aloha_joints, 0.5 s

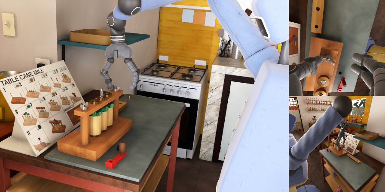R joints 137 14 -117 104 -69 47 -23, 655 30 216, -10 -3 -99, -94 -32 11, 76, tips 0 -50 177, 15 48 178, -15 48 178. Torso joints 509. Base. Camera -29 1018 573, 47 -82 -32, -85 -52 6
[2.396, 0.238, -2.034, 1.807, -1.199, 0.818, -0.403, 0.50, 0.000, -0.050, 0.177, 0.015, 0.048, 0.178, -0.015, 0.048, 0.178, 0.509, 0.000, 0.000, 0.000]

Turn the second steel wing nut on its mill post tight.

[2.417, 0.223, -2.034, 1.772, -1.222, 0.849, -0.433, 0.50, 0.000, -0.050, 0.177, 0.015, 0.048, 0.178, -0.015, 0.048, 0.178, 0.509, 0.000, 0.000, 0.000]
